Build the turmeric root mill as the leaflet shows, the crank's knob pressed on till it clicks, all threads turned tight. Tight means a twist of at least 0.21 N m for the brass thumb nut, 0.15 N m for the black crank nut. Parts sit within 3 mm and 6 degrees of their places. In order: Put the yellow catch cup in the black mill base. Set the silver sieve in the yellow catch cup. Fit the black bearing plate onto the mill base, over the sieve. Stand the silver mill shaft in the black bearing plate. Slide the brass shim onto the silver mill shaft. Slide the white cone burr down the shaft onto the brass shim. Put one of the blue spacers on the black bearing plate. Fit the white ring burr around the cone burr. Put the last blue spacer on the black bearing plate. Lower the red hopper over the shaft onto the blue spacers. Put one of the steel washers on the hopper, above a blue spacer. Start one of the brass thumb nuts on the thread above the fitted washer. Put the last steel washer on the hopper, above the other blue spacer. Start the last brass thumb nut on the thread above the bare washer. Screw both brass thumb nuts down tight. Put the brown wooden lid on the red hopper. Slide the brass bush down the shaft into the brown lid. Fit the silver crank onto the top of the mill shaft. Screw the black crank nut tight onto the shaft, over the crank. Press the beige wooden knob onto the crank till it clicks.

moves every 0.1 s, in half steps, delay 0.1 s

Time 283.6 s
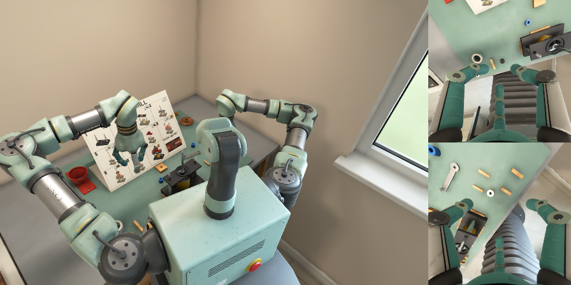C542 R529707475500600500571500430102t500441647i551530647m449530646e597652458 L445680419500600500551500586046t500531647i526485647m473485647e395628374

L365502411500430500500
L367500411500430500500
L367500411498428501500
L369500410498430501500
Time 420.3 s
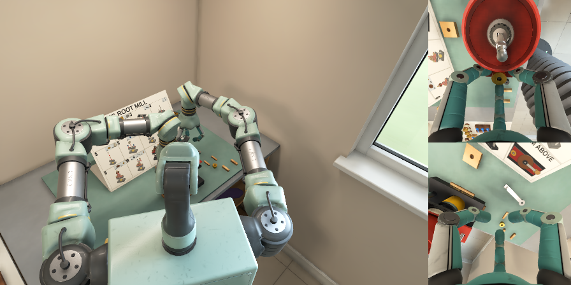C542 R491706485500600500570500572034t500475633i521512633m478513633e538640431 L476705435500600500597500478038t500527647i523487647m476486647e415636400

hold
L499490498
L498480499
L490464501
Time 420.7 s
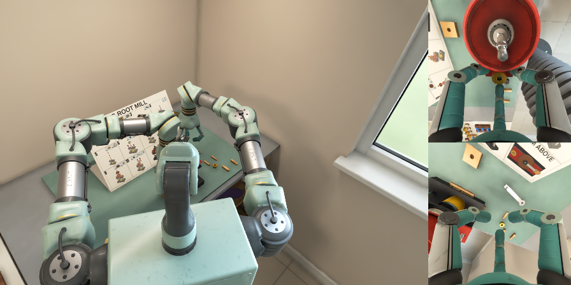C542 R491706485500600500570500572034t500475633i521512633m478513633e538640431 L476705436500600500598500478042t500528647i525486647m475486647e415636400

L476450503
L460444507
L451446510
L451456510
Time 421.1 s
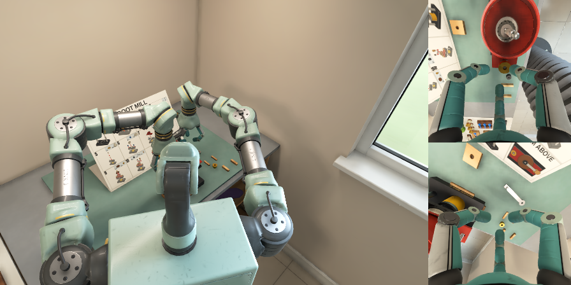C542 R491706485500600500570500572034t500475633i521512633m478513633e538640431 L471697437500600500598500478042t500528647i525486647m475486647e413631399

L460468507
L476480503
hold
hold
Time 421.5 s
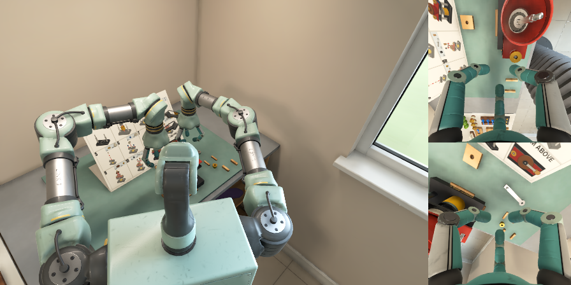C542 R491706485500600500570500572034t500475633i521512633m478513633e538640431 L465692438500600500598500478042t500528647i525486647m475486647e409627396

hold
hold
B499498503
B498494509
B497488518
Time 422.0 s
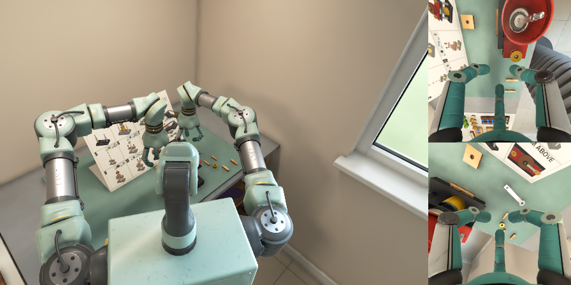C542 R491706484500600500569500572034t500475633i521512633m478513633e538640431 L464692438500600500598500478042t500528647i525486647m475486647e409627396

B496483525
B495478532
B494473538
B493469546
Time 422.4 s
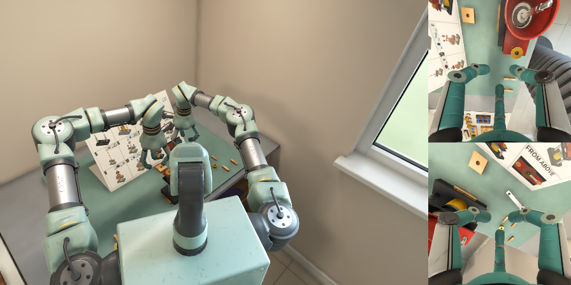C542 R486706484500600500564500577034t500475633i521512633m478513633e537640434 L463691435500600500599500486042t500528647i525486647m475486647e410627390

L501498498 B493465552
B492461558
B491456564
L502498499 B490453569
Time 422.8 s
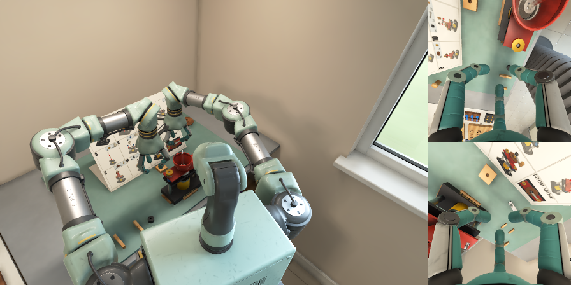C542 R476706481500600500552500586034t500475633i521512633m478513633e535640440 L460692430500600500600500500042t500528647i525486647m475486647e415627378

B490449574
B490447578
B490444582
B490442585
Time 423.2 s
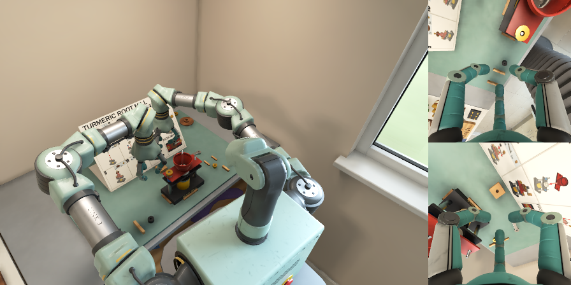C542 R463706475500600500533500594034t500475633i521512633m478513633e529640446 L459691422500600500598500521042t500528647i525486647m475486647e424627362

B489440587
B489439589
B489438591
B489437592
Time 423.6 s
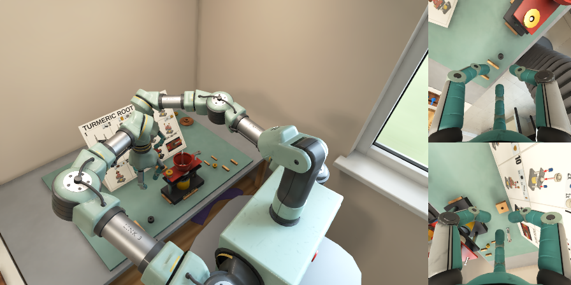C542 R450706465500600500509500600034t500475633i521512633m478513633e521640453 L459691413500600500590500544042t500528647i525486647m475486647e440627346

B489437592
B489437592
B489438591
B489439589
